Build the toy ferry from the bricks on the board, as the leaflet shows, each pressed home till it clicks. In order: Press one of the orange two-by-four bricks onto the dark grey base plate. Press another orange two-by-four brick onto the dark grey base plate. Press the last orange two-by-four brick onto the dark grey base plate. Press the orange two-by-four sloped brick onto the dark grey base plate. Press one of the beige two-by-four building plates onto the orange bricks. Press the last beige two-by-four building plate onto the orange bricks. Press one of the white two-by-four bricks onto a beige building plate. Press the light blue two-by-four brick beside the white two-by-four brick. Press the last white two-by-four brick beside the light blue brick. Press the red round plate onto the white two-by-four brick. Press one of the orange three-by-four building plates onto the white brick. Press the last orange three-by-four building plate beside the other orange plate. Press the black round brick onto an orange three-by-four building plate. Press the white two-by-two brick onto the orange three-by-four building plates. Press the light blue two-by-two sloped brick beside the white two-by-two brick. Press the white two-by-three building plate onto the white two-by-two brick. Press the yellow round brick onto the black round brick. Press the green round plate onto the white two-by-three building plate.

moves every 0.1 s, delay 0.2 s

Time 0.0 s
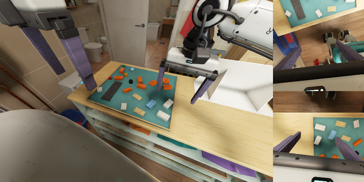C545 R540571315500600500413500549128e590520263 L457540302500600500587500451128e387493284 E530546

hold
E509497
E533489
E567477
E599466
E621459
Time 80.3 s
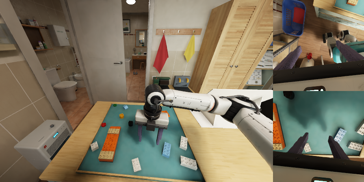C528 R522608318500600501598500480074e599552310 L418546242500600500594500534128e387500177 E480529

R558508477499505499500
R556509479499505499500
R545509482499504500500
R532508485499503500500
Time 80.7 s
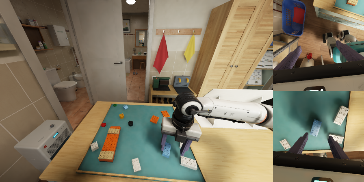C528 R547611308500600500596500473074e623547289 L418546242500600500594500534128e386500177 E480529

R517505491
R505502497
R500501500500500499500
hold
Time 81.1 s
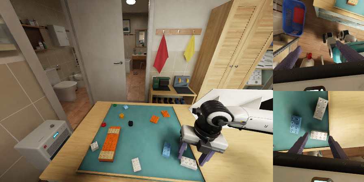C528 R559614303500600500595500469074e630543277 L418546242500600500594500534128e387499177 E480529

R500500500
hold
R500505500
R500511500
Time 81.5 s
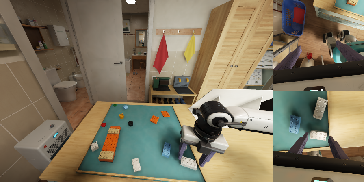C528 R559614303500600500595500469074e629543278 L418546242500600500594500534128e387499177 E480529

R500514500
R500513500
R500508500
hold
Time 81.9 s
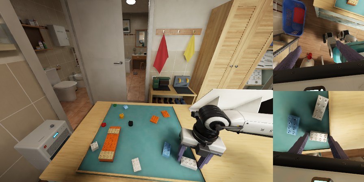C528 R559619303500600500595500469074e629544278 L418546242500600500594500534128e387499177 E480529

hold
hold
R500500500500500500476
hold
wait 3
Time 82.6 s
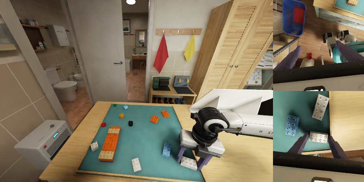C528 R559620303500600500595500469073e629544278 L418546242500600500594500534128e387499177 E480529

hold
R500495500
R500488500
R492482504500499500500
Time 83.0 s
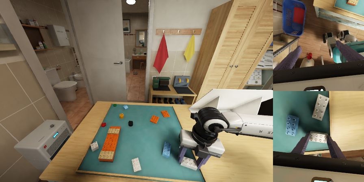C528 R559620303500600500595500469062e629544278 L418546242500600500594500534128e387499177 E480529

R478478509500498500500
R463477510500497500500
R451479505500495500500e459511554
R445483503500495500500
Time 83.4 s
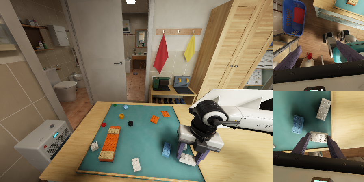C528 R552611306500600500596500471062e623547289 L418546242500600500594500534128e387499177 E480529

R442488505500495500500
R441493507500495501500
R440495508500495501500
R440497508500495501500e440501527
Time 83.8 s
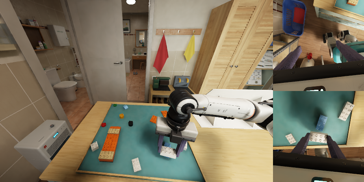C528 R528605308501600500598499479062e598551311 L418546242500600500594500534128e387499177 E480529

R440500509500495501500e443489521
R440502510501495501500e444488515
R440504509501495501500e444495509
R440506509501495502500e446500504
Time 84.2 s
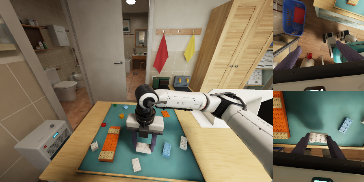C528 R502604311501600499599498486062e571548321 L418546242500600500594500534128e387499177 E480529

R441509509501495502500e448500500
R447510509501495501500e452501496
R456509507501496501500
R471508505
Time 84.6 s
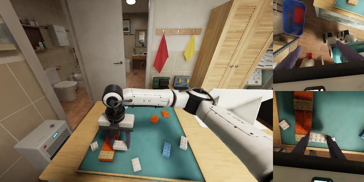C528 R476606315501600499600498493062e547547321 L418545242500600500594500534128e387499177 E480529

R488505503
hold
hold
hold
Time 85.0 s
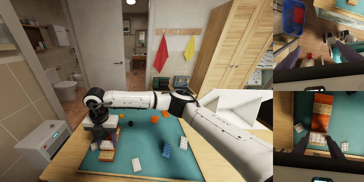C528 R466609316501600500600499496062e540549319 L418546242500600500594500534128e387499177 E480529

hold
R500504500
R500508500
R500508500
